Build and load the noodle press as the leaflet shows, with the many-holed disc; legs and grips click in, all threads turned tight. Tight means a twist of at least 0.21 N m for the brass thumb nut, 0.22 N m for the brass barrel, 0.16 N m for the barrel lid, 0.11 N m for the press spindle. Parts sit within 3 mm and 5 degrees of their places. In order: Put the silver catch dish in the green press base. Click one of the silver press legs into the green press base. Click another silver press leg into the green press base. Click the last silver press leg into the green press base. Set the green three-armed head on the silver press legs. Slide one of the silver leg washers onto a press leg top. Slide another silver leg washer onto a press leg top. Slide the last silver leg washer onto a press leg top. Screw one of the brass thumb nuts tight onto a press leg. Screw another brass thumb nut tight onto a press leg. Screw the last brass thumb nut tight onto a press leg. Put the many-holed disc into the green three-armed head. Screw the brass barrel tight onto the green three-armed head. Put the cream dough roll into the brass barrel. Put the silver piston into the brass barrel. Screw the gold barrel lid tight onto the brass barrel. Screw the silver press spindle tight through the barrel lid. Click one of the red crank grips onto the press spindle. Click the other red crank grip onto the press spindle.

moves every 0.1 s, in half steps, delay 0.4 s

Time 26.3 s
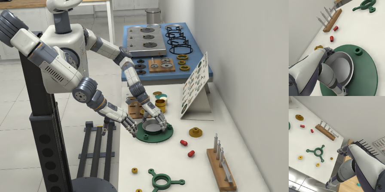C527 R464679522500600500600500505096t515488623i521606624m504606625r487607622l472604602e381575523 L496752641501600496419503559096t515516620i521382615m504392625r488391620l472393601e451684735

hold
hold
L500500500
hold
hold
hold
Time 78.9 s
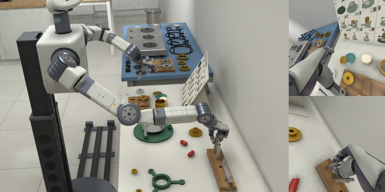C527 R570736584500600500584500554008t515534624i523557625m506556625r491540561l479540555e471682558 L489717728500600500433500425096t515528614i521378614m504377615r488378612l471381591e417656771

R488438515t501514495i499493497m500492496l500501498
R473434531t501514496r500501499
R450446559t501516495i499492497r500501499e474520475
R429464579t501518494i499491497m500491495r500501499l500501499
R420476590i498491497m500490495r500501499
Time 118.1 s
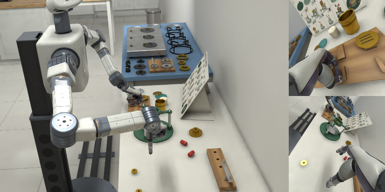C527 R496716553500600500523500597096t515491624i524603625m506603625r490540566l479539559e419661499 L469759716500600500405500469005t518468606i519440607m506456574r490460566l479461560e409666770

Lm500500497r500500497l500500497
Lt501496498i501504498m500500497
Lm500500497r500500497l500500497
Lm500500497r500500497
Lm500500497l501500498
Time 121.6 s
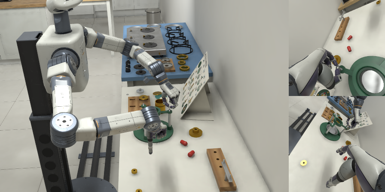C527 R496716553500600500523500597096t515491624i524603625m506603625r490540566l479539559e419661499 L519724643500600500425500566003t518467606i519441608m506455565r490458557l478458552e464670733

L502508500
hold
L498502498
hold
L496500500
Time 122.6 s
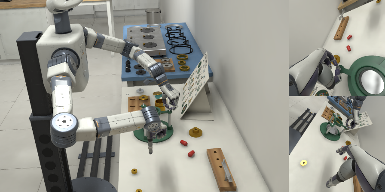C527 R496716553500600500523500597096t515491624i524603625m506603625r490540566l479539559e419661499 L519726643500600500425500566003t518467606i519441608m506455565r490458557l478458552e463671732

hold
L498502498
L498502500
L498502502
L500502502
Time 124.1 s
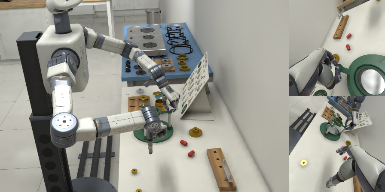C527 R496716553500600500523500597096t515491624i524603625m506603625r490540566l479539559e419661499 L520729643500600500425500566003t518467607i519442608m506455565r490458557l478458552e463672732

Lt500501500i500499500
Lt500504500i500497500
L500500500t500506500i500494500
L500496500t500504500i499493500m500501504r500501504l500501502
L500492500500502500500m500501507l501503503
L500488500i499498500m500501507l501502504
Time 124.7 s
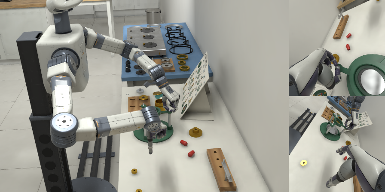C527 R496716554500600500523500597096t515491624i524603625m506603625r490540566l479539559e419661499 L520729643500600500425500566004t518467607i519442608m506455565r490458557l478458552e463672732

L500478500m500500505r500500502l500501502
L500468502t499502500i499498500m500500503r500500502l500500502e507478509
L490456519500506500500t500502500r500500502l500500502
L476452540500516502500t500501500r500500502
L460470572500526502500r500500502l500500502
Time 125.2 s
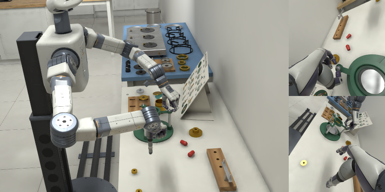C527 R496716554500600500523500597096t515491624i524603625m506603625r490540566l479539559e419661499 L519728643500600500426500567012t518472607i518434608m506457571r490459561l479461555e463672732

L445494601500536500500r500500502
L434512614498544500500l500500502
L432520616498550502500r500501501
L434526616500556502500
L434528614500558502500
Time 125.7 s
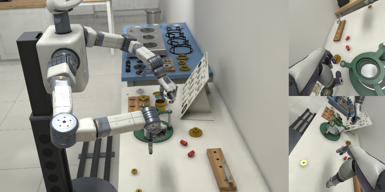C527 R496716553500600500523500597096t515491624i524603625m506603625r490540566l479539559e419661499 L515718651500600500433500574014t517474607i517432608m506457574r490459564l479461558e460664742

L434530616500562502500
L434530616500564502500
L434532616500564502500
L434532616500564502500e460484520
L434534614500564502500e466484517
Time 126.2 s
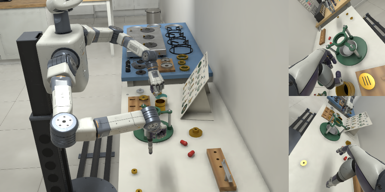C527 R496716553500600500523500597096t515491624i524603625m506603625r490540566l479539559e419661499 L497723682500600500474500597014t517474607i517432608m506457574r490460566l478461560e438658763

L436534614500564500500e470488513
L434536616500562502500
L434538616502556502500
L434540614502552502500
L436542610502548502500
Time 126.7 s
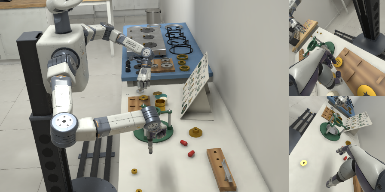C527 R496716554500600500523500597096t515491624i524603625m506603625r490540566l479539559e419661499 L479731713500600500532500595014t517474607i517432608m506457574r490460566l478461560e424654770

L444546597502538502500
L454554578502530502500
L471560549502520500500
L488558521500510500500
L498536504
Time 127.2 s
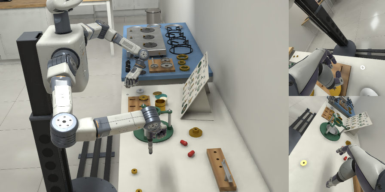C527 R496716554500600500523500597096t515491624i524603625m506603625r490540566l479539559e419661499 L462741743500600499574500567014t517474607i517432608m506457574r490460566l478461560e416652773

L500514500502502500500
hold
hold
L498510500
L498522500e513506495
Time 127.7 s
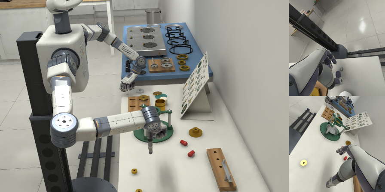C527 R496716554500600500523500597096t515491624i524603625m506603625r490540566l479539559e419661499 L455754754500600499584501555014t517474607i517432608m506457574r490460566l478461560e417656772

L500524498
L502518500
L498514500
L498510500
hold
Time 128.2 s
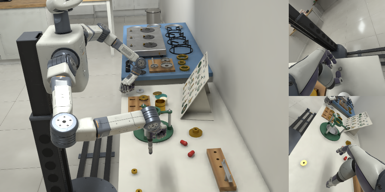C527 R496716554500600500523500597096t515491624i524603625m506603625r490540566l479539559e419661499 L455757754500600500584501554014t517474607i517432608m506457574r490460566l478461560e418657771

hold
hold
L502502500
L502502500500498498500
L502502500
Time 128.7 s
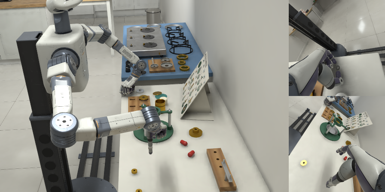C527 R496716554500600500523500597096t515491624i524603625m506603625r490540566l479539559e419661499 L455760754500600500584500554014t517474607i517432608m506457574r490460566l478461560e419658770

L500502500
hold
L500502500
hold
L500502500
Lt500495500i500505501
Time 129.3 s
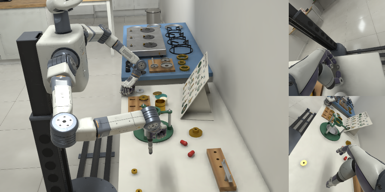C527 R496716554500600500523500597096t515491624i524603625m506603625r490540566l479539559e419661499 L455761754501600500584500555014t517474607i517433608m506457574r490460566l478461560e419658770

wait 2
Li501505500
Lt500499500i501505500
Lt500503500i501505500
Li500505501
Li500505501
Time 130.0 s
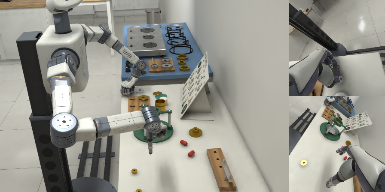C527 R496716553500600500523500597096t515491624i524603625m506603625r490540566l479539559e419661499 L455761754500600500584500555008t517469607i518437608m506457574r490460566l478461560e419659770

Lt500502500
Li501505500
Lt500497499i500501499l501500499
Lt501494498i501503498m500500498r500499498l501500497
Lm500500497r500500497
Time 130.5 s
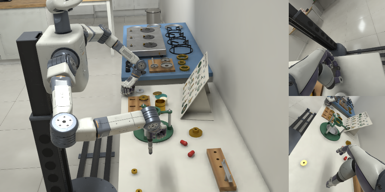C527 R496716553500600500523500597096t515491624i524603625m506603625r490540566l479539559e419661499 L455761754500600500584500555006t517471607i519445608m506457574r490460566l478461560e419659770

Lt500496498r500500497
L498502500t500498498m500500497r500500497l500500497
Lm500500497r500500497
hold
Lm500500497r500500497l500499498
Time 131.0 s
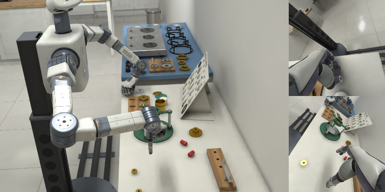C527 R496716553500600500523500597096t515491624i524603625m506603625r490540566l479539559e419661499 L455761754501600500584500555004t518469607i519444608m506457572r490460564l479461558e419659770

hold
L500492500m500500497r500499498
L500476500m500499498l500499499
L503456486
L510444463m500499499r499499499l500499499
L519440436
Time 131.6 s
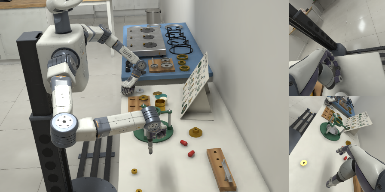C527 R496716553500600500523500597096t515491624i524603625m506603625r490540566l479539559e419661499 L455760754500600500584500555004t518469607i519444608m506457567r490460559l479460553e419659770

L528440408
L534442391
L536444383
L537446379e552508481
L535446377500498502500
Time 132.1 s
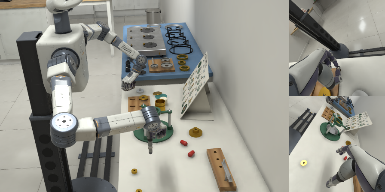C527 R496716554500600500523500597096t515491624i524603625m506603625r490540566l479539559e419661499 L458747744501600500584499555004t518469607i519444608m506455564r490459558l478459552e417654772

L537446375
L537450377
L537452377
L537452375e582514442
L537456375e585510433
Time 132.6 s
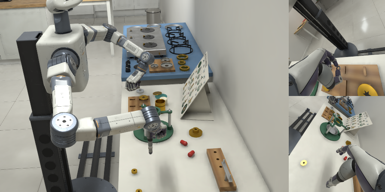C527 R496716554500600500523500597096t515491624i524603625m506603625r490540566l479539559e419661500 L468732711500600501583500555004t518469607i519444608m506455564r490459558l478459552e429656768

L535460375e582510424
L532474385e573512421
L529494400e558514426
L521520432e536516445
L511540467
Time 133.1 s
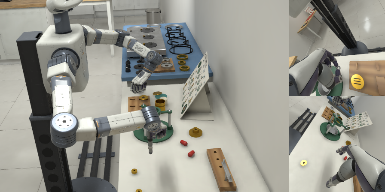C527 R496716554500600499523501597096t515491624i524603625m506603625r490540566l479539559e419661500 L478719678500600501583500555004t518469607i519444608m506455564r490459558l478459552e450661753

L503540492
hold
hold
L500500500
hold
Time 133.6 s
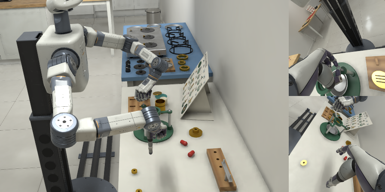C527 R496716553500600500523500597096t515491624i524603625m506603625r490540566l479539559e419661499 L483722659499600501583500556004t518469607i519444608m506455564r490459558l478459552e463665736

L500502498
L502504496
L502506496
L500506498
L500506498
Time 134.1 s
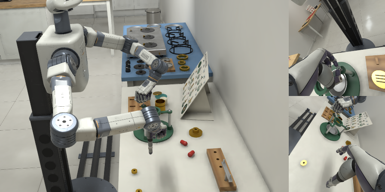C527 R496716553500600500523500597096t515491624i524603625m506603625r490540566l479539559e419661499 L483724659500600500583500556004t518469607i519444608m506455564r490459558l478459552e463666736

L500508498
hold
L498504500
L498502502
L498502504
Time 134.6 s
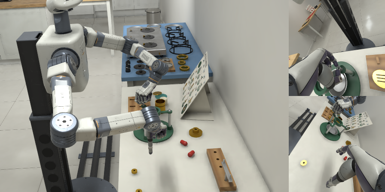C527 R496716553500600500523500597096t515491624i524603625m506603625r490540566l479539559e419661499 L484725658500600500583500556004t518469607i519444608m506455564r490459558l478459552e463667735

L502502504
L504500500
L502500498
L502502496
L500502498
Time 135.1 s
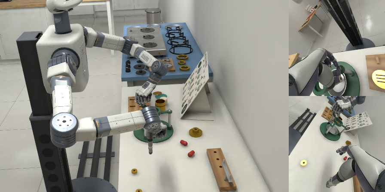C527 R496716553500600500523500597096t515491624i524603625m506603625r490540566l479539559e419661499 L483726658500600500583500556004t518469607i519444608m506455564r490459558l478459552e463667735

L498502500
hold
L498500502
L500500504
L502502502
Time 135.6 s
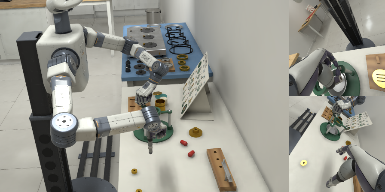C527 R496716554500600500523500597096t515491624i524603625m506603625r490540566l479539559e419661499 L484726658500600500583500556004t518469607i519444609m506455564r490459558l478459552e463668735

L502504500
L500504500
L500506500
L500510500
L500512500
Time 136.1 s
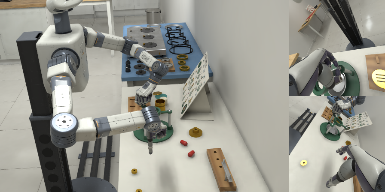C527 R496716553500600500523500597096t515491624i524603625m506603625r490540566l479539559e419661499 L484727658500600500583500556004t518469607i519444609m506455564r490459558l478459552e463668735

L500510500
L500508500
hold
hold
hold
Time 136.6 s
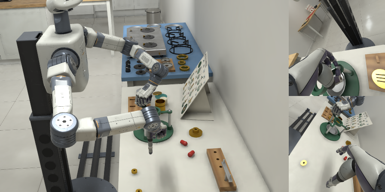C527 R496716553500600500523500597096t515491624i524603625m506603625r490540566l479539559e419661499 L484729658500600500583500556004t518469607i519444609m506455564r490459558l478459552e463669735

L500500500
hold
hold
hold
L502502500t500499499i500503498
L502504500t500499500i500501500
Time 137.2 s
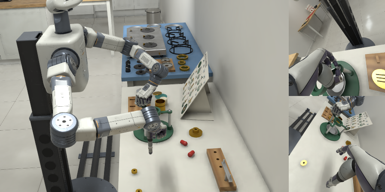C527 R496716553500600500523500597096t515491624i524603625m506603625r490540566l479539559e419661499 L484729658500600500583500556004t518469607i519444608m506455564r490459558l478459552e463669735

Lt500502500i500498500
Lt500504500i500496500
L500502500t499507500i499489500m500500502r500500501l500501501
L500500500t499507501i498488501m500501505r500502503l500501504
L500494500t499506500i498490500m500500506r500501506
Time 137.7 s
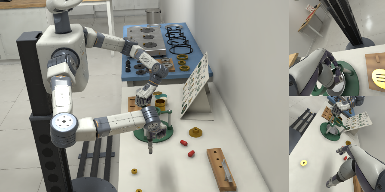C527 R496716554500600500523500597096t515491624i524603625m506603625r490540566l479539559e419661499 L484729658500600500583500556004t518469607i519444608m506455564r490459558l478459552e463669735

L500488500i499497500m500500506l500500503
L500478500t500498500i500501500m500500505r500500504
L500466504t500502500i499493500l500500502
L504454521498498500500t498511506i498485507r500500502
L510450543496492500500t497512506
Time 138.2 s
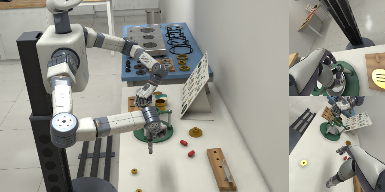C527 R496716554500600500523500597096t515491624i524603625m506603625r490540566l479539559e419661499 L484729658500600500583500556018t517477607i518433608m506456569r490460561l478460555e463669735

L518472580490484497500t498509505m500500501l501500501
L523498611486478495500t499504502e433482583
L525518627485474490500t499502501l501501501e419484586
L526526631483472488500t500501501e411486577
L524534631483468488500e411492565
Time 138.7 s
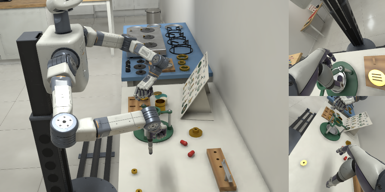C527 R496716553500600500523500597096t515491624i524603625m506603625r490540566l479539559e419661499 L485718664501600498581501559035t515487612i515418614m506456574r490460565l478460558e461665740

L525534627483466486500e418488554
L525536625484466484500e425488542
L525538627486466482500e434490533
L523542627486466482500e443494524
L523542625488466483500
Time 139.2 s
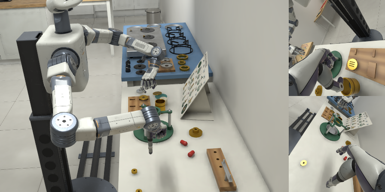C527 R496716554500600500523500597096t515491624i524603625m506603625r490540566l479539559e419660499 L492724698513598484562504578038t515490614i515417615m506456574r490460566l479461559e439661761

L526544621490470483500
L524546615492474483500
L520552601494478485500
L516558582497482490500
L511560547499490494500
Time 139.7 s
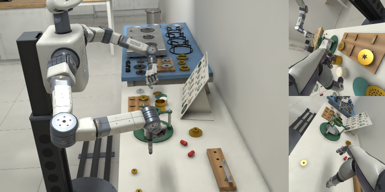C527 R496716554500600500523500597096t515491624i524603625m506603625r490540566l479539559e419661499 L500734732534592479536508593038t515490614i515417615m506456574r490460566l479461559e423659769

L504558517500494496500
L502536500500498498500
hold
hold
L500500500
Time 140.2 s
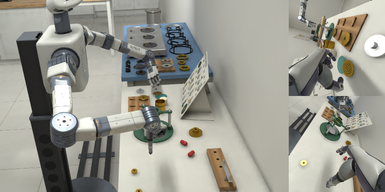C527 R496716554500600500523500597096t515491624i524603625m506603625r490540566l479539559e419661499 L504749754546587480522510597038t515490614i515417615m506456574r490460566l479461559e424668765

hold
L500502498t501499500i500501500
L504510496502500504500t500499499i499500499e515498495
L506518497501500508500i500500499
L506518497501500506500
L502520496
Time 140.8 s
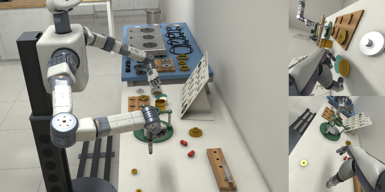C527 R496716554500600500523500597096t515491624i524603625m506603625r490540566l479539559e419661499 L505752754546586481521510597038t515490614i515417615m506456574r490460566l479461559e426671763

L502516498
L500512498
L500508500
L500508500
hold
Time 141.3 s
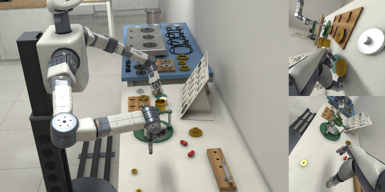C527 R496716554500600500523500597096t515491624i524603625m506603625r490540566l479539559e419661499 L506757753543588482521510597037t515489613i515418614m506456574r490460566l479461559e430673761

Lt501501500
hold
Lt502496495i501505494
Lt502495495
Li499499500
Lt500497502i500504502m500500499
Lt499497503i501507502m500500497r500500498l500500499
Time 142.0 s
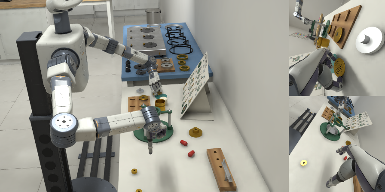C527 R496716553500600500523500597096t515491624i524603625m506603625r490540566l479539559e419661499 L506758753543588482521509597037t514488612i515417614m506456574r490460566l479461559e431674760

Lt499497500i501508496l500500498
L502500500t500495497r500499498
Lt501493497m500500498r500499498
Li501506498l501500499
L500496500t500492498i501508498
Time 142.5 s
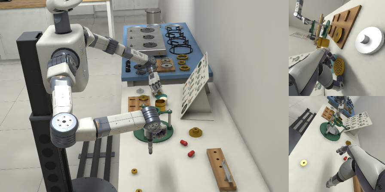C527 R496716553500600500523500597096t515491624i524603625m506603625r490540566l479539559e419661499 L505758753543588482521510597032t516485610i515420612m506456573r490460565l478461559e431674759

hold
Lt500490498i501510498m500500499r500500499l500500499
hold
Lt501489498i502511498m500500499r500500499
hold
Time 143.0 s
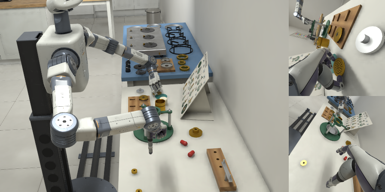C527 R496716554500600500523500597096t515491624i524603625m506603625r490540566l479539559e419661499 L506758753543588482521510597033t516486609i515420609m506456570r490459563l479460557e431674760

Lt501487497i502512497m500500499r500499499l500499499
L498498500
L500496500t501486497i502514496m500500499r500499499
L500494500
L500486500t501485496i502515495m500500499r500500499l501500499
L500476500500498500500
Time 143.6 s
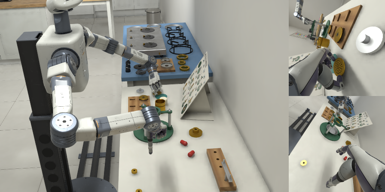C527 R496716554500600500523500597096t515491624i524603625m506603625r490540566l479539559e419661499 L506758753543588482521510597033t516486609i516420610m506456569r490459561l478460556e431674760

L509468509502484502500t500483496i502517495m500500499r500500499
L526466521504466502500
L543472533508446505500t500482495i503518494m500500499r500500499
L552486538507434507500
L556500542507430509500t501481495i503520494m500500499l500500499e501482506
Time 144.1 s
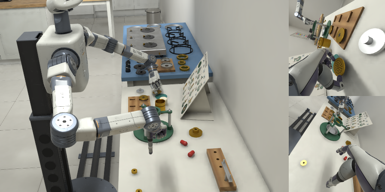C527 R496716554500600500523500597096t515491624i524603625m506603625r490540566l479539559e419661499 L506755753543588482520510597033t517485609i515420610m506456568r490459560l479459554e429672762

L558510542507432509500
L547520533505446507500t501480494i503521493m500500499r500499499
L526534517504466502500
L509532509502484500500t502479494i504522492m500500499r500499499
L502516502
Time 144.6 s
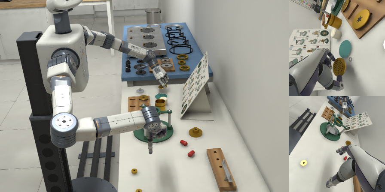C527 R496716554500600500523500597096t515491624i524603625m506603625r490540566l479539559e419661499 L517750762540591508471504596032t516485609i515420610m506456567r490459559l479459554e425667765

Lt502478493i504524491r500500499l500499499
hold
L500500500t501476492i504525490m500499499
L500504500
L500508500t501475491i504526490m500499499r499499499
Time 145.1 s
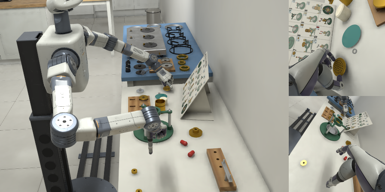C527 R496716554500600500523500597096t515491624i524603625m506603625r490540566l479539559e419661499 L523756768533592521445500584032t516485609i516419610m506456565r490458558l478459553e429669763

L502510500502500500500
L502508498t502474491i505527489m500500499l500500499
L500508498
L498508500
L498508500
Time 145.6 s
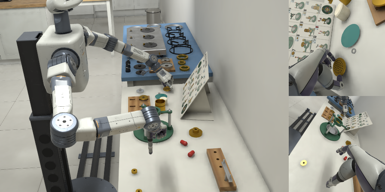C527 R496716554500600500523500597096t515491624i524603625m506603625r490540566l479539559e419661499 L523757768533592521445500584032t516484609i515419610m506455564r490457557l478458552e430670762

L500498500
hold
hold
hold
hold
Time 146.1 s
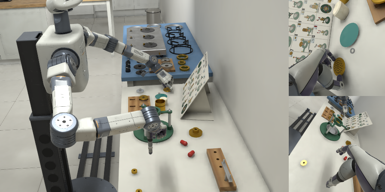C527 R496716553500600500523500597096t515491624i524603625m506603625r490540566l479539559e419661499 L523759768533592522445500584032t516484609i515419610m506455563r489457557l478458551e430671761

hold
L500500502500502500500t500485496i502517495r500500499
Lt500499500i500502500r500500499
Lt500501503i500498503r500500501
Lt500504507i501496507r500500501
